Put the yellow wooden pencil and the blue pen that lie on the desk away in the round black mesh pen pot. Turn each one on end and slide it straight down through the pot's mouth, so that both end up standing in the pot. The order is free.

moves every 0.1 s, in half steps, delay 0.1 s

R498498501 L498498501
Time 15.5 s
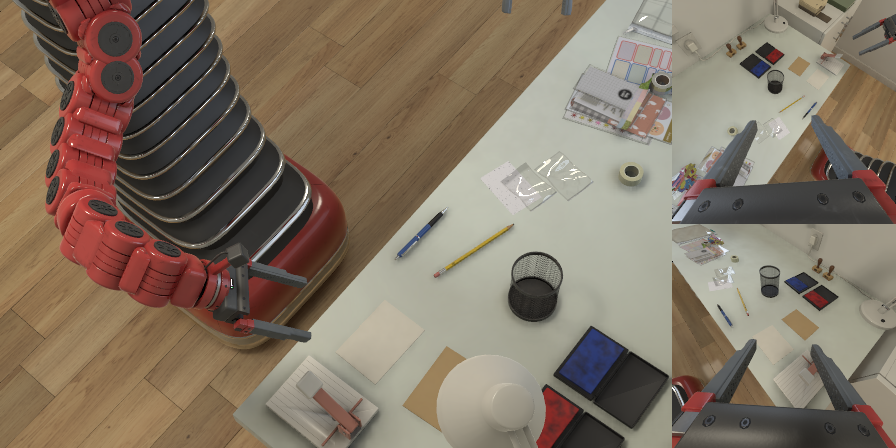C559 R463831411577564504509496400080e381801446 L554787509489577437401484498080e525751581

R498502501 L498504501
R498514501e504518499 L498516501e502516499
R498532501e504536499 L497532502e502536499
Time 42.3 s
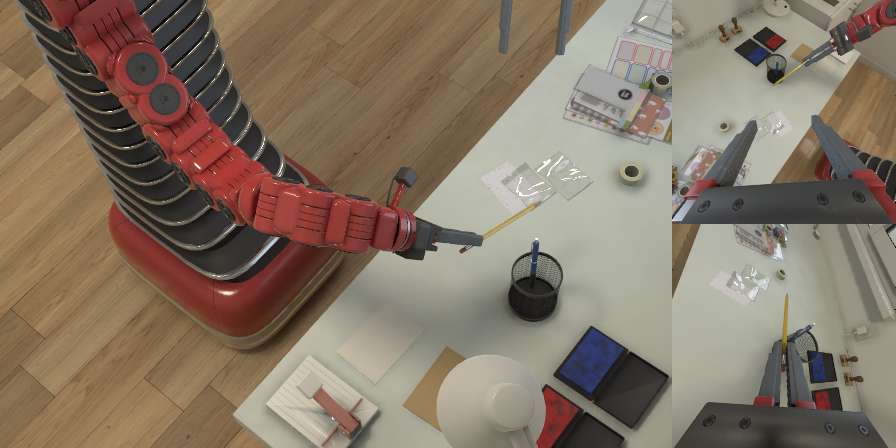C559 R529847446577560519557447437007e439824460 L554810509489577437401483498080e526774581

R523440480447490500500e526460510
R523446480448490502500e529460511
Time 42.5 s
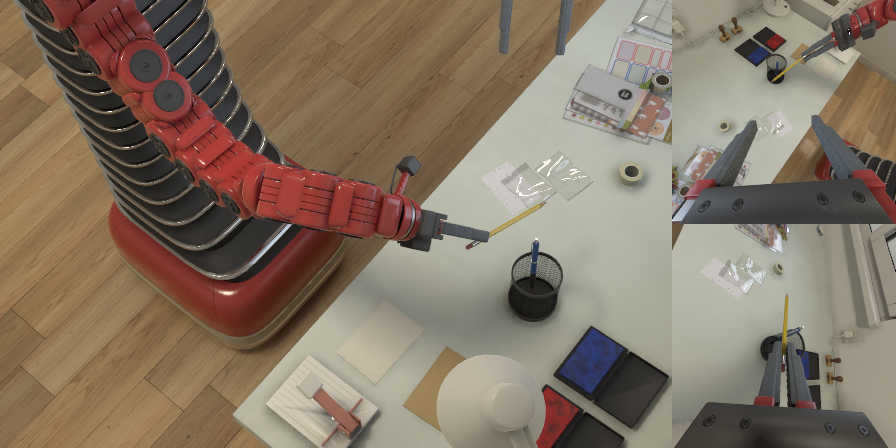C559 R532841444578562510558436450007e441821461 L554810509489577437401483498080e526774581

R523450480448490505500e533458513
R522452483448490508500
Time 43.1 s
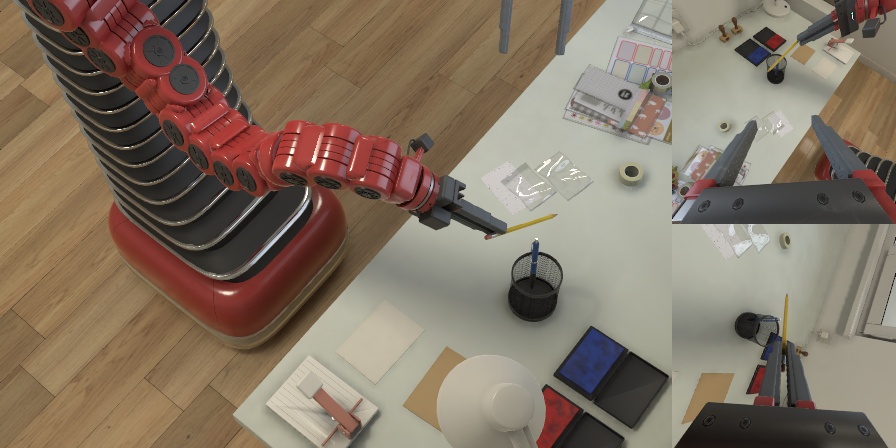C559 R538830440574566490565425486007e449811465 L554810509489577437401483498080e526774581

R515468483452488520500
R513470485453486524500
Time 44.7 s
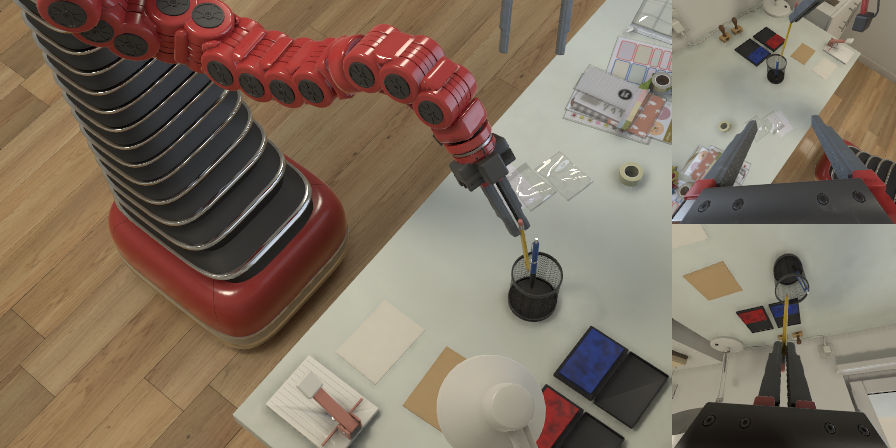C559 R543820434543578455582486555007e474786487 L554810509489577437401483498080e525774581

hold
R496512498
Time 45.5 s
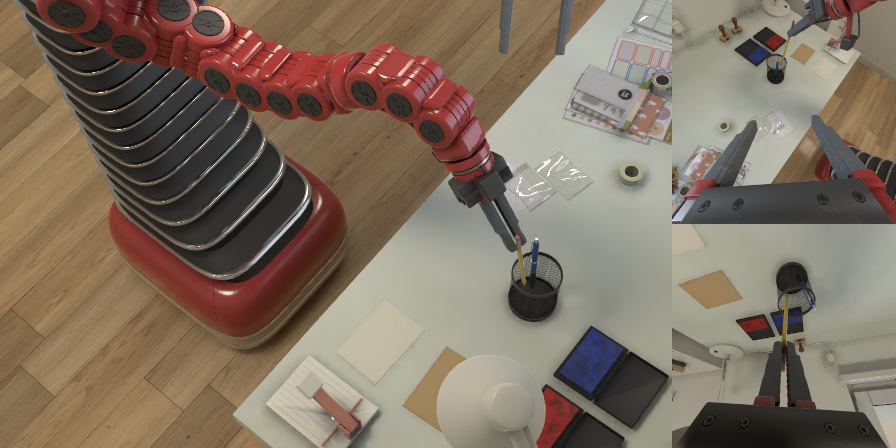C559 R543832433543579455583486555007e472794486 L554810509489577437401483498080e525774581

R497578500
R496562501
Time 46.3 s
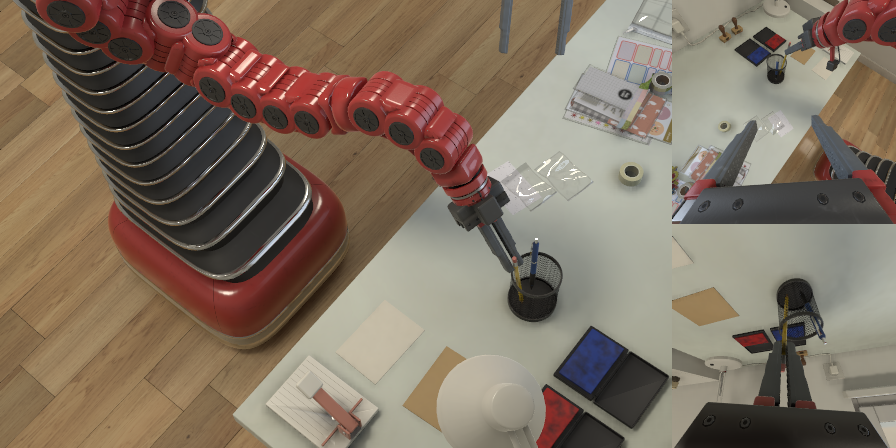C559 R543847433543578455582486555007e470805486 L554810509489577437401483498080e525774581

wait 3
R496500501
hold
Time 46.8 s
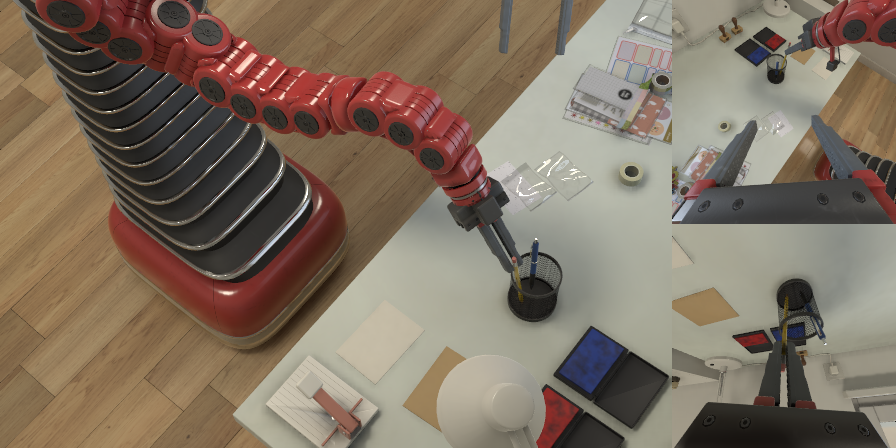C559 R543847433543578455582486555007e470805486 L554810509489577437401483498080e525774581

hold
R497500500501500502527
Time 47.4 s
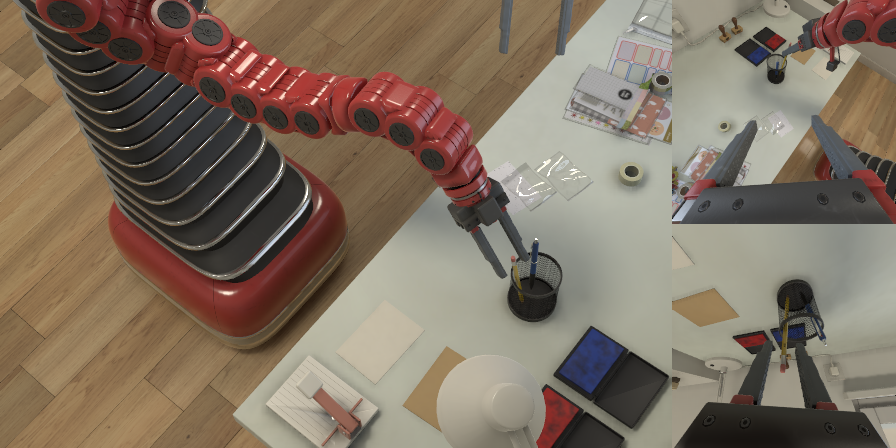C559 R543848433543579455582486555033e470805486 L554810509489577437401483498080e525774581

hold
R491488505
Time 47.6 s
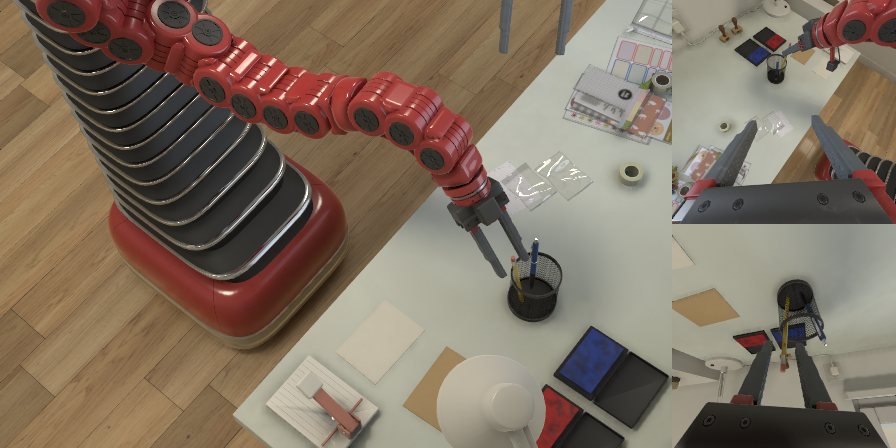C559 R543848433543578455582486555034e470805486 L554810509489577437401483498080e525774581

R483472513
R469450529499500498504
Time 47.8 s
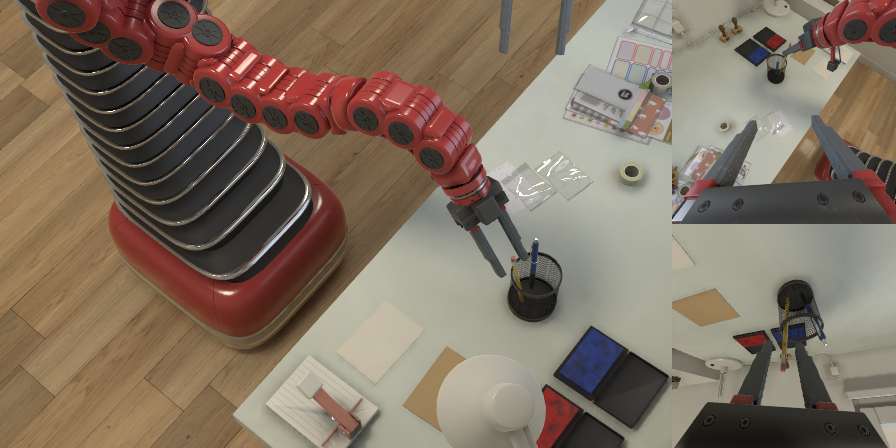C559 R542847434543579455583486555034e470805486 L554810509489577437401483498080e525774581

R457426543496500495500
R443414554490500490540
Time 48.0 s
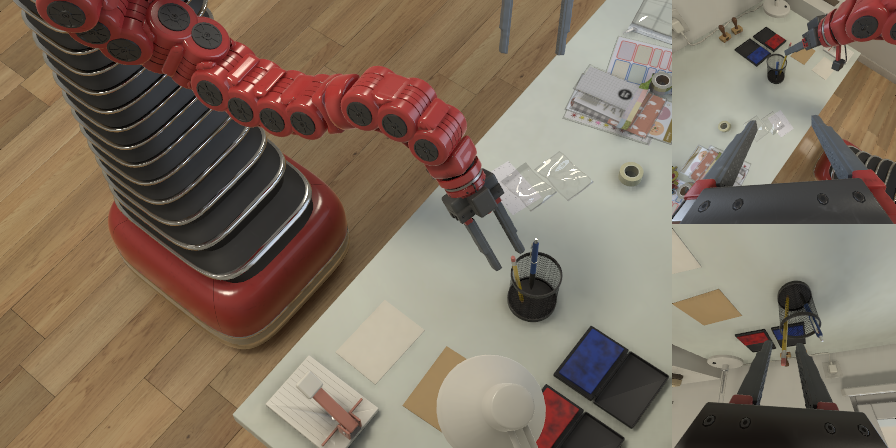C559 R541845435543578455582486555035e468806486 L554810509489577437401483498080e526774581

R437414562482500483538
R437424562480500480528
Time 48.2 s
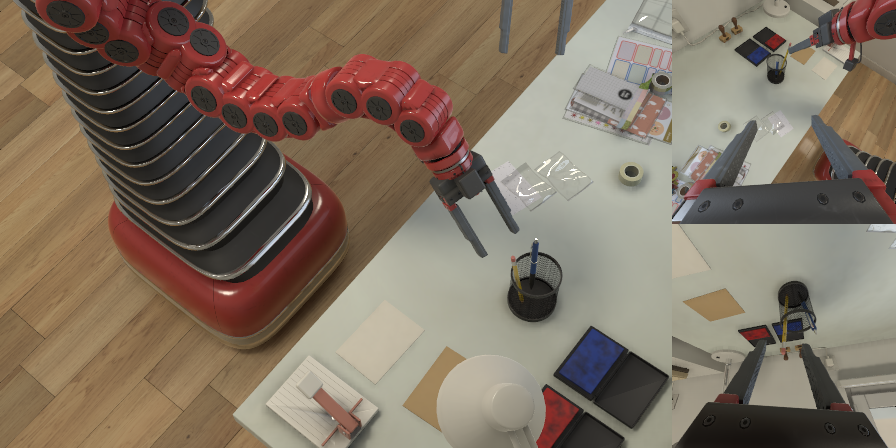C559 R537838439545576454582486555052e465808487 L554810509488577437401483498080e526774581

R444442556482500483500e446534519
R459460542489500489500
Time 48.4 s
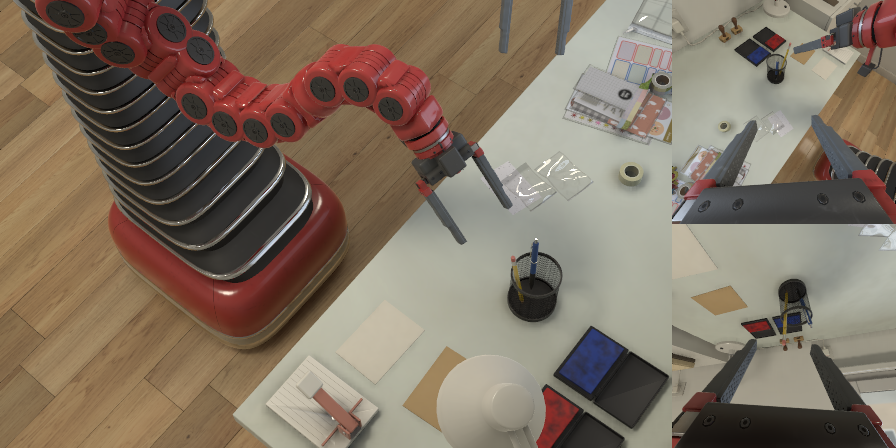C559 R532832444549571449581484556079e459811489 L554810509488577437401483498080e526774581

R475480527
hold
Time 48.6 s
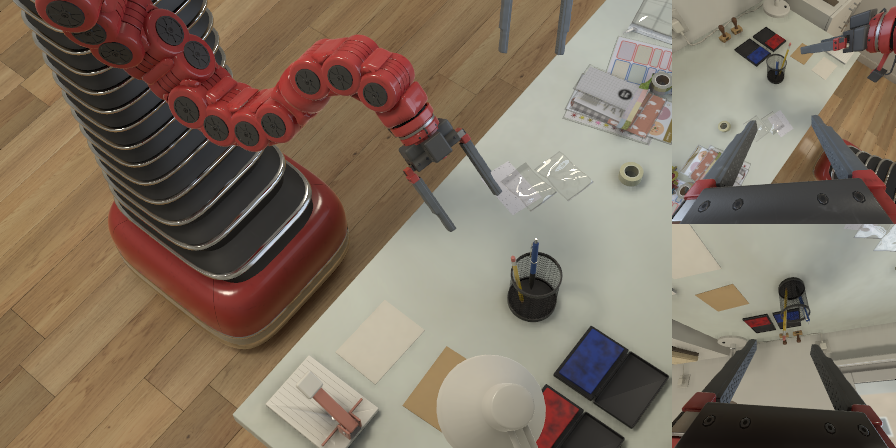C559 R528828449552566446580483557080e455814490 L554810509488577437401483498080e526774581

hold
R496496501
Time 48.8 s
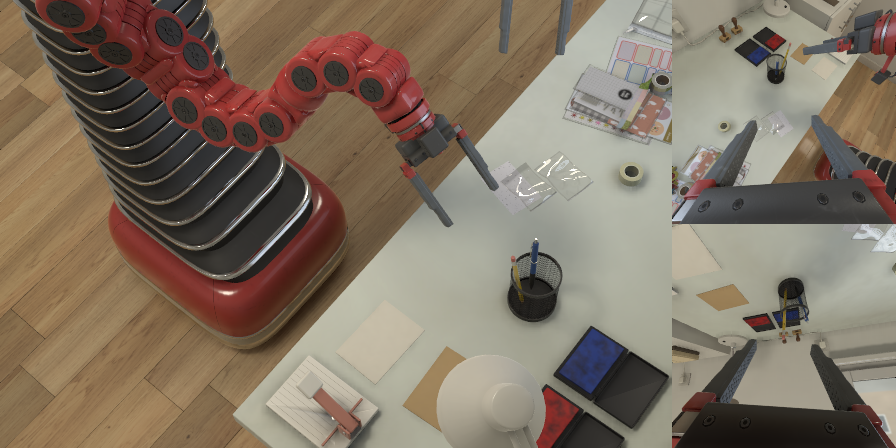C559 R527827450552566446580483557080e454814491 L554810509488577437401483498080e526774581

hold
hold
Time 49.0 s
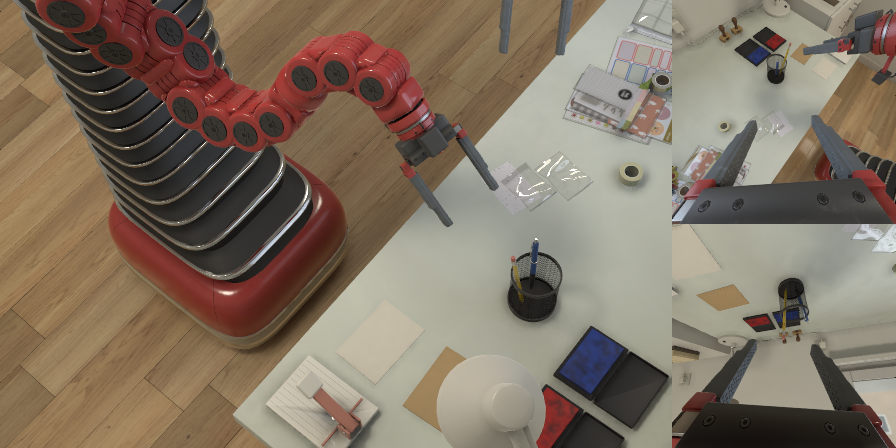C559 R527827450552566446580483557080e454814491 L554810509489577437401483498080e526774581

hold
hold
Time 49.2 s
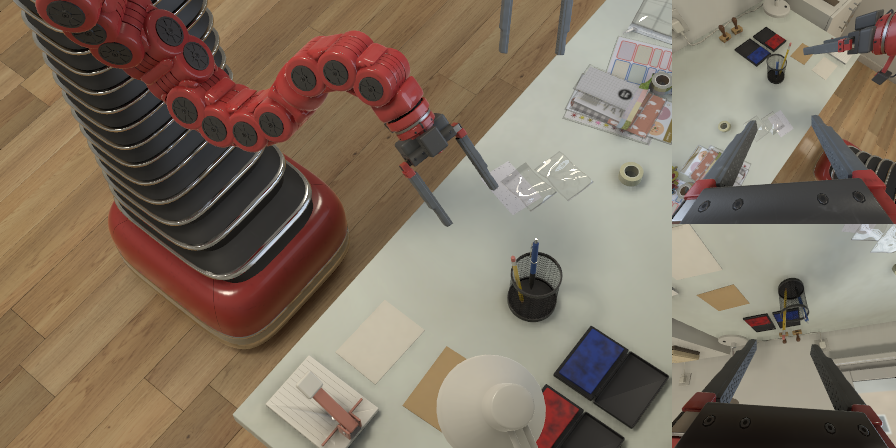C559 R527827450552566446580483557080e454814491 L554810509489577437401483498080e526774581

hold
hold
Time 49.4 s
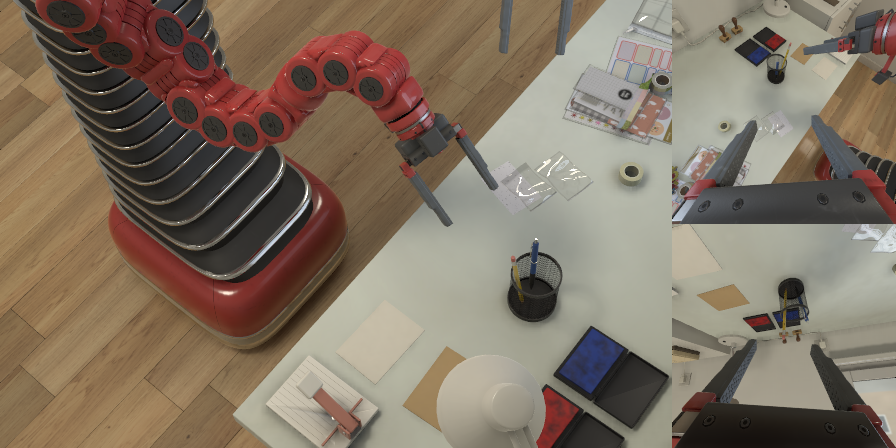C559 R527827450552566446580483557080e454814491 L554810509489577437401483498080e526774581

hold
hold
hold
hold
R497498500
done
